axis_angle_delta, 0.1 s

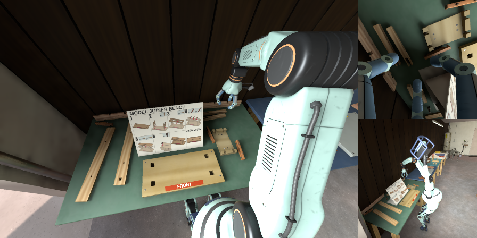R 493 -161 220, -6 0 -100, -63 78 4, 58, tips 0 -45 147, 29 17 147, -29 17 147. Base. Head -10 52. Camera 47 197 710, 61 -11 -79, -17 -99 0

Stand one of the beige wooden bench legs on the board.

position: 3.1 4.0 -2.2; rotation: 0.08 0.06 1.00 7.6; gripper: 4.8; thumb: 0.0 1.2 0.0; index: -0.2 -0.1 0.0; middle: 0.3 -0.1 0.0
base: 0.0 0.0 0.0
